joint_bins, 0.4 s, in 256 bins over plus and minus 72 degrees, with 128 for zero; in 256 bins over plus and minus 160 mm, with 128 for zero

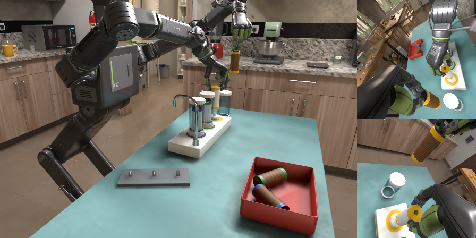R joints 126 13 -114 91 104 -45 36, 501 68 173, -1 -1 -100, 75 66 -1, 31, tips 15 23 124, 24 68 126, 7 70 125, -10 43 56, -22 42 51. L joints 115 37 -80 60 119 -91 -32, 544 200 324, 0 -1 -100, -42 91 -1, 6, tips 15 -33 124, 24 -54 126, 6 -54 125, -10 -43 56, -22 -42 51. Torso joints 341. Base. Camera 782 -960 432, -37 86 -35, 92 40 1

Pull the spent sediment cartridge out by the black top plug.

127 128 127 130 125 130 130 43 128 128 128 128 128 128 128 128 128 128 128 128 128 128 128 128 128 128 128 128 128 128 0 128 128 128 128 128 128 128 128 128 128 128 128 128 128 128 128 128 128 128
